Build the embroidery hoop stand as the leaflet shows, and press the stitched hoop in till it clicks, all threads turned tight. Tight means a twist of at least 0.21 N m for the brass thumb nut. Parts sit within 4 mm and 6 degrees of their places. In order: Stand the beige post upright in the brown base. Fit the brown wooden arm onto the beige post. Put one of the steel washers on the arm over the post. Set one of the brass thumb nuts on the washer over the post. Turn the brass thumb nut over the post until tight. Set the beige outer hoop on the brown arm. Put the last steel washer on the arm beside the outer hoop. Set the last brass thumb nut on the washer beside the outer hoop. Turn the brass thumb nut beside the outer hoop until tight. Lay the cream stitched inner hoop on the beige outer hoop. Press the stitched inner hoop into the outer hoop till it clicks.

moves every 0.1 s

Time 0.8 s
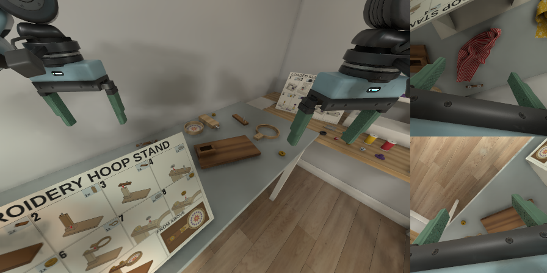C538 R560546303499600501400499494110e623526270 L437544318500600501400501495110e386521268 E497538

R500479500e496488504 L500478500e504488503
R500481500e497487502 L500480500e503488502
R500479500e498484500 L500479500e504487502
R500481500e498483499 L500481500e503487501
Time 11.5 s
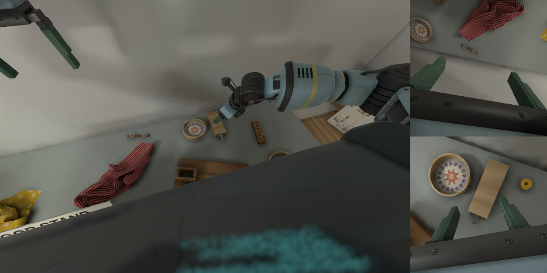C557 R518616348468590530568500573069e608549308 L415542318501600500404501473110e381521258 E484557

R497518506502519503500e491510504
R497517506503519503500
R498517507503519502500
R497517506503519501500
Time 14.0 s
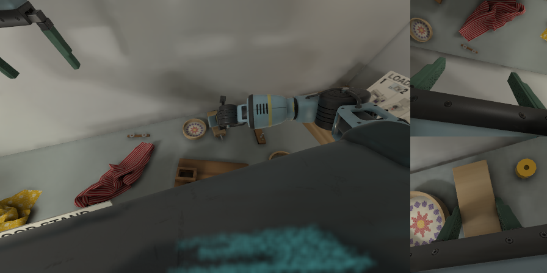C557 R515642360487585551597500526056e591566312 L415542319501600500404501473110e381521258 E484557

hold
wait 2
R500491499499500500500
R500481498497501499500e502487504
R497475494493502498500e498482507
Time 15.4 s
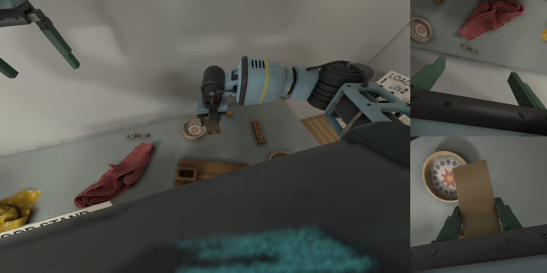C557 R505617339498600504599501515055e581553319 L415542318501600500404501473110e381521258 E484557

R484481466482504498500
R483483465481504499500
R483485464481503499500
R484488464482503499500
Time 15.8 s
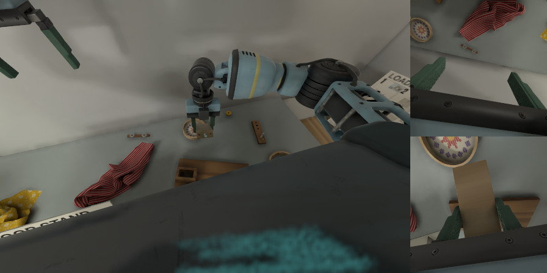C557 R498610323500597477600503509055e573553320 L415542318501600500404500473110e381521258 E484557

R483489464482504499500
R483492462481504500500
R483494462481504501500
R484497462482504501500
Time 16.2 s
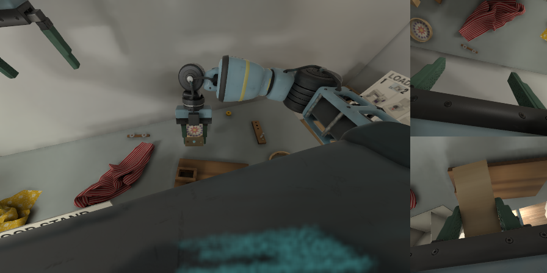C557 R490606307498587451600504503055e568558320 L415542318501600500404501473110e381521258 E484557

R484499462482504501500
R484503463481504501500
R485506465482504501500
R488507471485504501500
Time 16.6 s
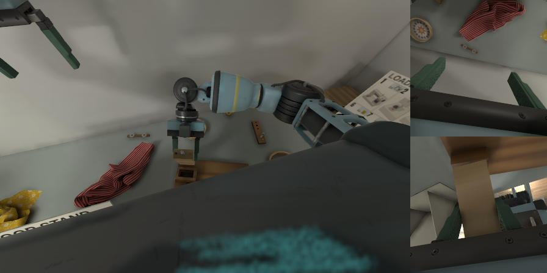C557 R483607291493571429600505496055e564567317 L415542318501600500404501473110e381521258 E484557

R492507479489503501500
R496504489494501501500
hold
hold
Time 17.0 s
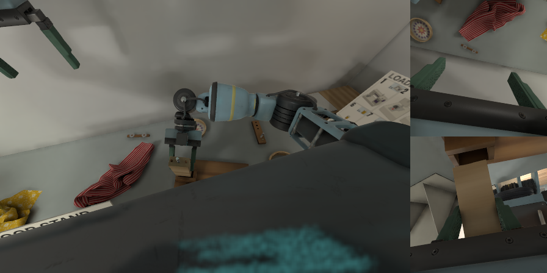C557 R481609285490563423600506492055e563572315 L415542318501600500404501473110e381521258 E484557

hold
R502503501
R503507502
R502508502
R501507501
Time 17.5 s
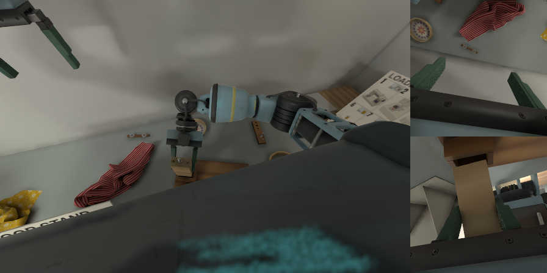C557 R482611286490563423600506492055e563573315 L415542318501600500404501473110e381521258 E484557

R500506500
R500504500
R501502499
R502501498
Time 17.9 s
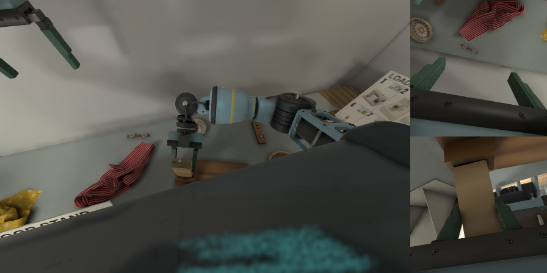C557 R482613286490563423600506492055e563573315 L415542318501600500404501473110e381521258 E484557

R502500498499500499500
R501501499498500499500
R500503502495500498500
R498506504492500496500
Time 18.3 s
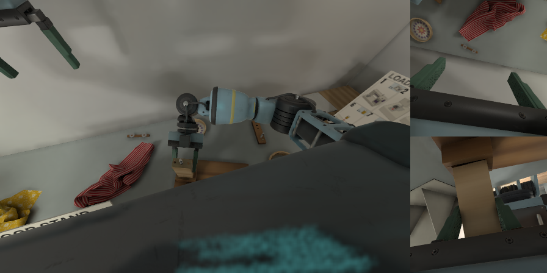C557 R482614286491560421600504492055e563574314 L415542318501600500404501473110e381521258 E484557

R498509505492500496500
R498509504494500497500
R499506502497500499500
hold
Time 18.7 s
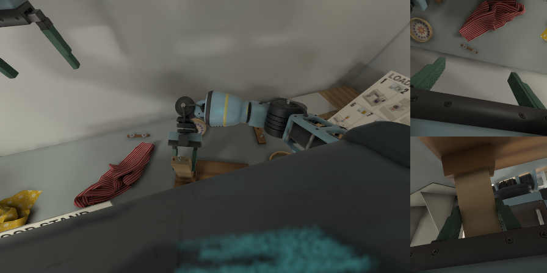C557 R482617288493553416600499492055e559577313 L415542318501600500404501473110e381521258 E484557

R500500500
hold
R500500500
R500504500
R500507501
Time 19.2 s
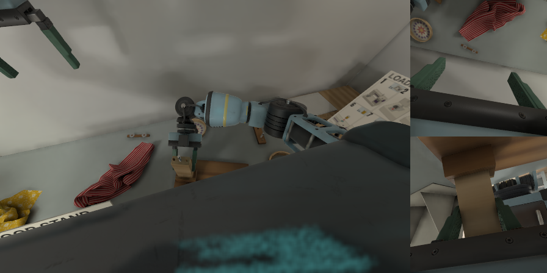C557 R482618288493553416600500492055e559577313 L415542318501600500404501473110e381521258 E484557

R500508501
R500508501
hold
R500502500500500500520
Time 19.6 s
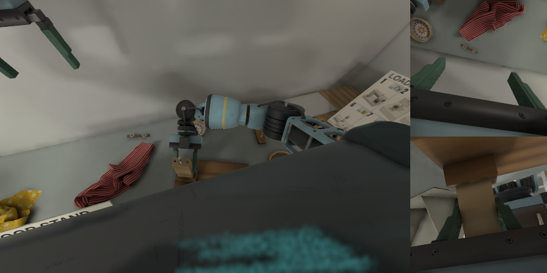C557 R482621288493553415600500492055e558578312 L415542318501600500404501473110e381521258 E484557

hold
hold
hold
hold
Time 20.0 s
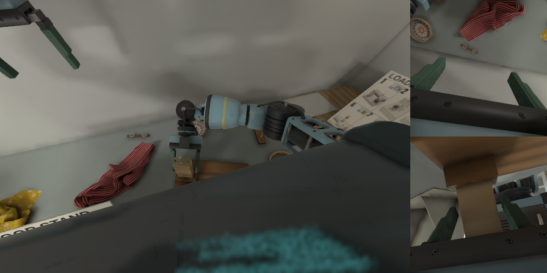C557 R482621288493553415600500492075e558578312 L415542318501600500404501473110e381521258 E484557

hold
hold
hold
hold
R501492514
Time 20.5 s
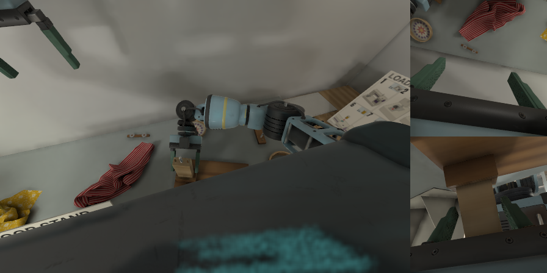C557 R482621288493553416600500492075e558578312 L415542318501600500404501473110e381521258 E484557

R502484526
R505485526501500500500
R510491520503500500500
R523497519507499499500
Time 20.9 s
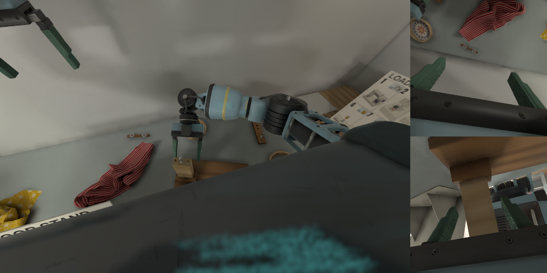C557 R484616298493555417600500492075e559574314 L415542318501600500404501473110e381521258 E484557

R535502522512498499480
R544505526515498499500
R548506528516498499500
R549507530516498499500
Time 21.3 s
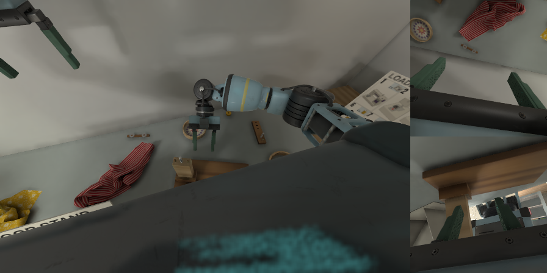C557 R502618308496571430600500494055e574568316 L415542318501600500404501473110e381521258 E484557

R548508530516497499500e540483498
R548508531517497500500e538483496
R548509531517497500500
R547509531516498500500
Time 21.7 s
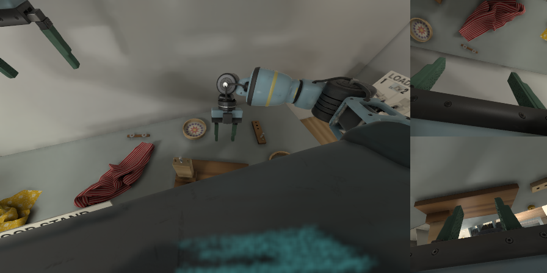C557 R523621322499586450600500498055e591561314 L415542319501600500404501473110e381521258 E484557

R547511531516498500500
R547511532517498500500
R546512533517498500500
R546513533516497500500
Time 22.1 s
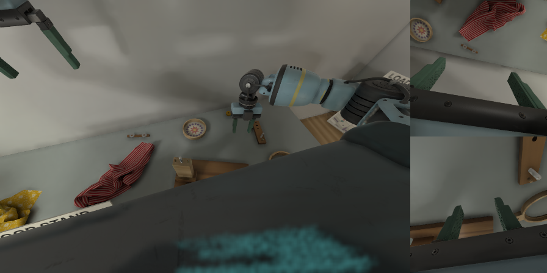C557 R544626336500596472600500501055e606558308 L415542319501600500404501473110e381521258 E484557

R545513533516497500500
R544515533517498501500
R541517531516498501500
R532517523510499500500e512498490
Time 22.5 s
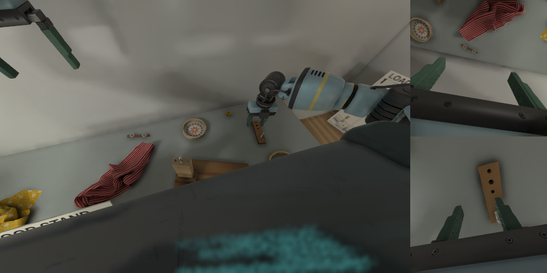C557 R563633350500600496600500505055e617557300 L415542319501600500404501473110e381521258 E484557

R520515515504500500500
R509509508502500500500
hold
hold
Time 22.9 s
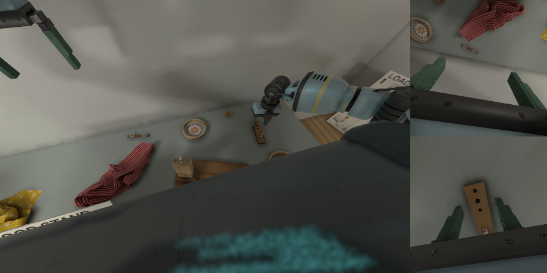C557 R568637354500600500600500506055e618557299 L415542319501600500404501473110e381521258 E484557

hold
R500506500
R500513500
R499516499
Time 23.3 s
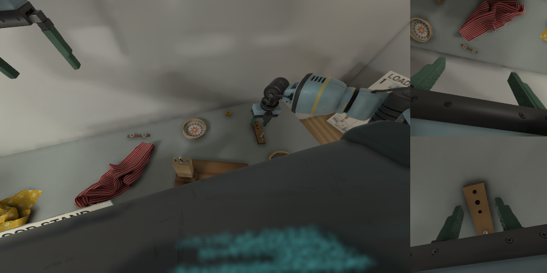C557 R568640354500600500600500505055e617559300 L415542319501600500404501473110e381521258 E484557

R499513500
R499508500
hold
hold
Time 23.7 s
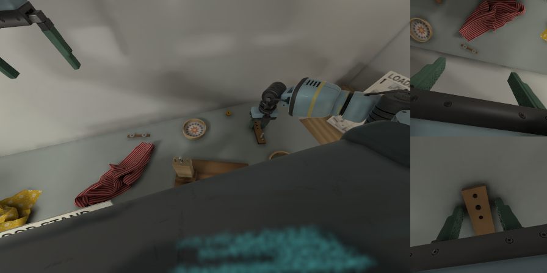C557 R568644354500600500600500505055e616560300 L415542319501600500404501473110e381521258 E484557

R500500500499499500464
hold
R500500500500500500500
hold
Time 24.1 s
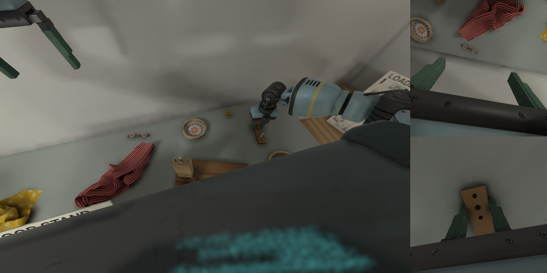C557 R568644354500600499600500506035e616560300 L415542319501600500404501473110e381521258 E484557

hold
hold
R499491499
R497483497500498500500
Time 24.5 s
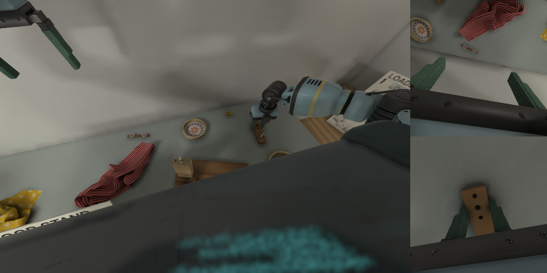C557 R568641353500600500600500506035e616560300 L415542319501600500404501473110e381521258 E484557

R489479492500493500500
R481480485500489500500
R474478480500485500500
R470477476499483500500
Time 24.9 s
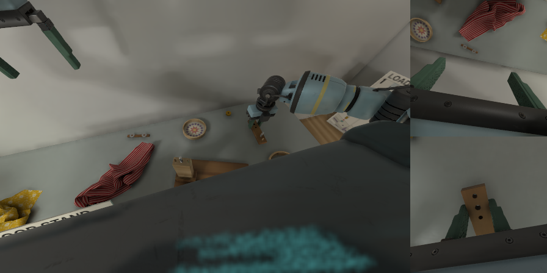C557 R559632346500600500597500525035e617557300 L415542319501600500404501473110e381521258 E484557

R468475475500482500500
R468475475500482500500
R467476475499482500500e489492511
R466477475499482500500
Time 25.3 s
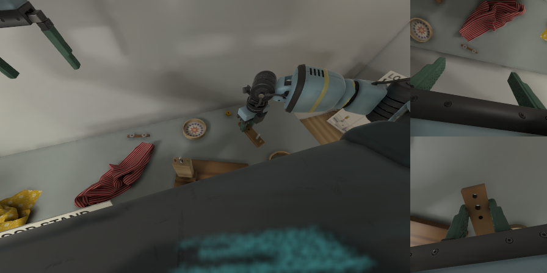C557 R544621336500600500587500550035e614554303 L415542319501600500404500473110e381521258 E484557

R467477475500482500500
R466477475500481500500
R466478475499482499500
R466478475499482500500
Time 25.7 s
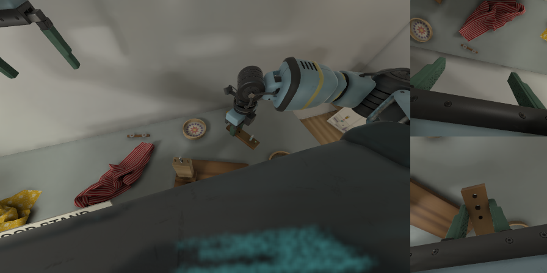C557 R530611325501600500570500572035e606552309 L415542319500600500404500473110e381521258 E484557

R466478475500482500500
R465478475500482500500e469491516
R465479475500482500500e466489516
R465480476500482500500
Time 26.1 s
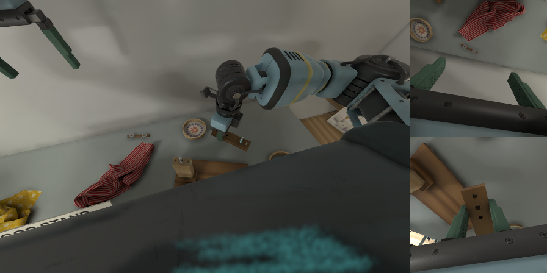C557 R514602314500600501548499588035e593548316 L415542318501600500404500473110e381521258 E484557

R465480476499482500500
R464479475499481500500
R464481475500482500500
R466482477500483500500
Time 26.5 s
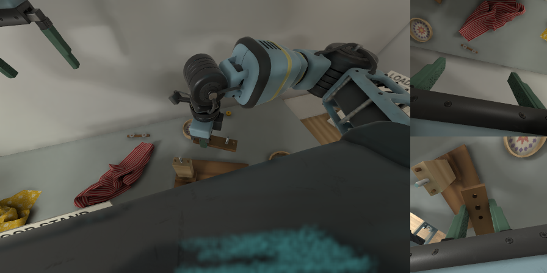C557 R499593303501600500522500598035e576545321 L415542318500600500404500473110e381521258 E484557

R471485481500485500500
R478489485500489500500
R488494492500494500500
R496498498
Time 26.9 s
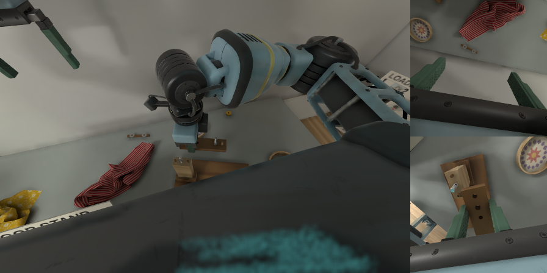C557 R491589298501600501508499600035e564542322 L415542318501600500404501473110e381521258 E484557

hold
hold
hold
R492502490
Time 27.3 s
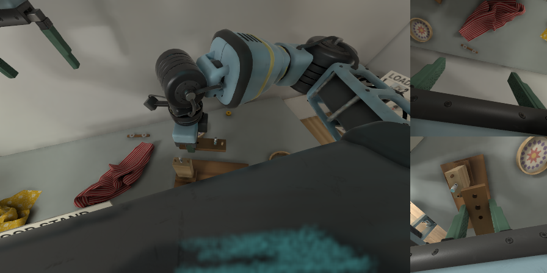C557 R491589298500600500508500600035e564542322 L415542318501600500404501473110e381521258 E484557

R484504481499501500500
R481504478
R484503481499500501500
R491503489
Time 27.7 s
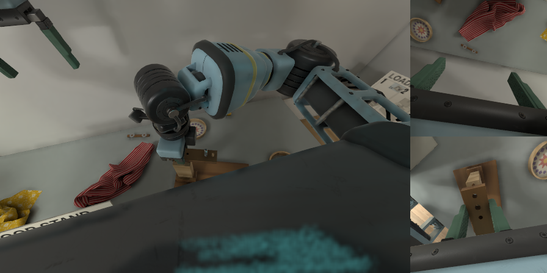C557 R484591289500600499509501600035e555543321 L415542318501600500404501473110e381521258 E484557

R497504496
R500504500
R500504501
R500506500
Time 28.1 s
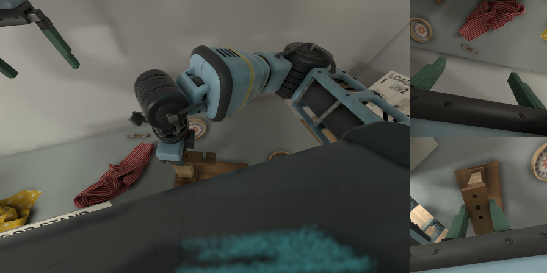C557 R483592289499600499509501600035e554545321 L415542318501600500404501473110e381521258 E484557

R500507500
R500504500
hold
hold
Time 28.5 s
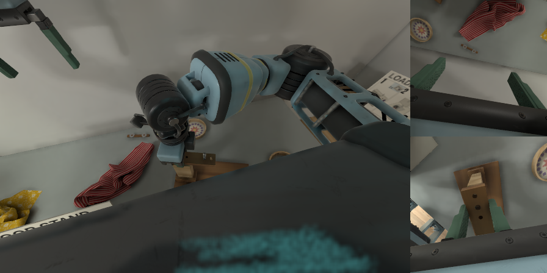C557 R483594289499600499509501600035e554546321 L415542318501600500404501473110e381521258 E484557

R500506500
R500512500
R500514500e501504499
R500512500
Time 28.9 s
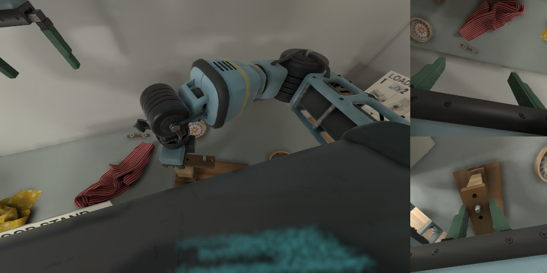C557 R483599289499600499509501600035e554548321 L415542319501600500404501473110e381521258 E484557

R500508500
R500504500500501500521
hold
hold
